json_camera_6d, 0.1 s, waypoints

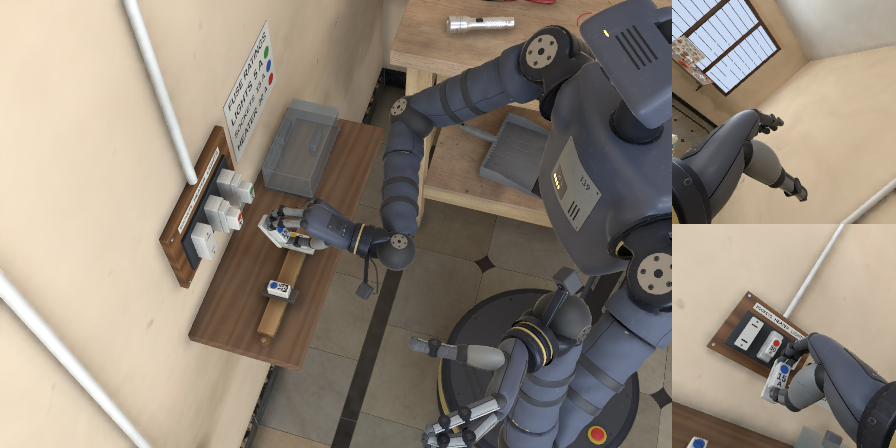R -102 15 1515, -81 8 58, -51 -60 -62, 37, tips 15 20 124, 23 72 126, 6 72 125, -10 42 57, -22 42 51. L 105 188 918, -99 0 -10, -7 -72 69, 96, tips 15 12 123, 21 -106 124, 4 -106 125, -13 -107 122, -28 -104 102. Base. Camera 1480, -4 -52 -85
{"right": {"position": [-0.102, 0.015, 1.515], "rotation": [-0.300, 0.799, -0.522, -0.507, -0.597, -0.622], "gripper": 0.037, "thumb": [0.015, 0.020, 0.124], "index": [0.023, 0.072, 0.126], "middle": [0.006, 0.072, 0.125], "ring": [-0.010, 0.042, 0.057], "little": [-0.022, 0.042, 0.051]}, "left": {"position": [0.105, 0.188, 0.918], "rotation": [0.070, -0.691, -0.719, -0.072, -0.722, 0.688], "gripper": 0.096, "thumb": [0.015, 0.012, 0.123], "index": [0.021, -0.106, 0.124], "middle": [0.004, -0.106, 0.125], "ring": [-0.013, -0.107, 0.122], "little": [-0.028, -0.104, 0.102]}, "base": [0.000, 0.000, 0.000]}

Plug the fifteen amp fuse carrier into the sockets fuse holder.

{"right": {"position": [-0.120, 0.035, 1.483], "rotation": [-0.316, 0.806, -0.500, -0.270, -0.582, -0.768], "gripper": 0.023, "thumb": [0.020, 0.064, 0.106], "index": [0.021, 0.048, 0.118], "middle": [0.005, 0.050, 0.116], "ring": [-0.011, 0.043, 0.056], "little": [-0.022, 0.042, 0.051]}, "left": {"position": [0.105, 0.188, 0.918], "rotation": [0.071, -0.691, -0.719, -0.071, -0.722, 0.688], "gripper": 0.096, "thumb": [0.015, 0.012, 0.123], "index": [0.021, -0.106, 0.124], "middle": [0.004, -0.106, 0.125], "ring": [-0.013, -0.107, 0.122], "little": [-0.028, -0.104, 0.102]}, "base": [0.000, 0.000, 0.001]}
